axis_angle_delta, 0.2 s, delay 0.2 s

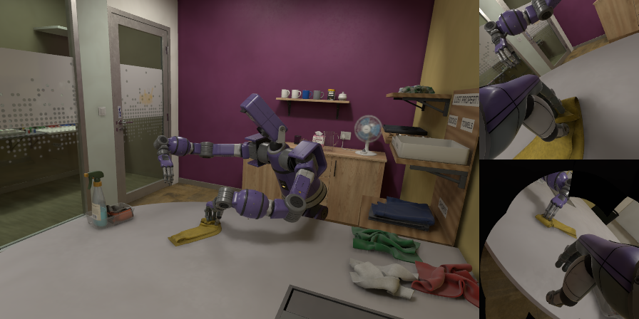R 587 -349 133, 1 8 -100, 19 98 9, 46, tips 15 16 125, 21 77 126, 4 78 126, -13 78 122. L 539 48 31, -4 -22 -97, 19 96 -22, 19, tips 15 -29 124, 21 -64 125, 4 -64 125, -13 -64 121. Base. Camera 1229 1098 617, -60 -77 -22, -79 61 4

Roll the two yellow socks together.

right position: 0.0 0.0 0.0; gripper: 4.6; thumb: 0.0 0.1 0.0; index: 0.0 0.0 0.0; middle: 0.0 -0.1 0.0; ring: 0.0 0.0 0.0
left position: 0.1 0.2 0.1; rotation: 0.98 -0.20 0.01 8.6; gripper: 2.6; thumb: 0.0 0.4 0.0; index: 0.0 -0.4 0.0; middle: 0.0 -0.3 0.0; ring: 0.0 -0.4 0.0
base: 0.0 0.0 0.0
